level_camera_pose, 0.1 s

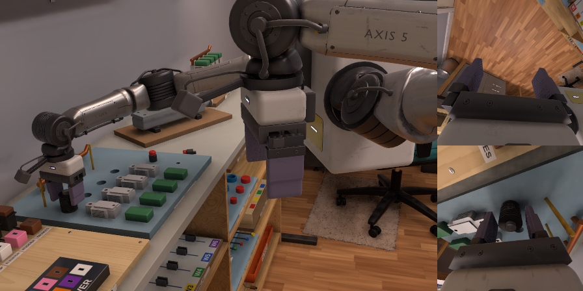R -393 518 1019, 0 100 1, -90 0 43, 54. L 52 237 518, 0 100 0, -16 0 99, 94. Base. Camera 1476, -2 37 93, 100 5 0
R402630505500600501410500543054 L513559380500600500484500599094 B500500500

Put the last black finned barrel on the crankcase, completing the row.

R402631505500600501410500543054
